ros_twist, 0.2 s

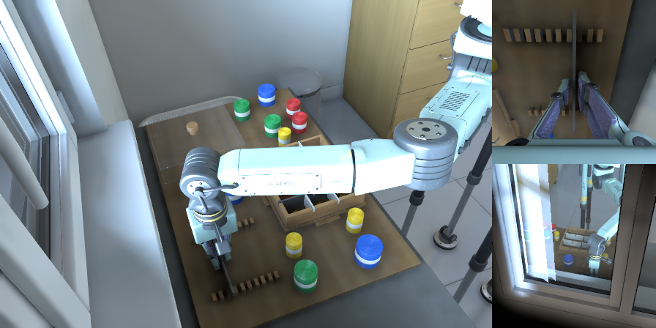R 872 58 45, 0 0 -100, 100 -4 0, 14. Base. Camera 950 540 781, -22 -68 -70, -93 37 -7

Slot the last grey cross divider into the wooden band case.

twist: {linear: {x: 0.000, y: 0.000, z: 0.000}, angular: {x: 0.00, y: 0.00, z: 0.00}}
gripper: {position: 0.000}
cmd_vel: {linear: {x: 0.000, y: 0.000}, angular: {z: 0.00}}
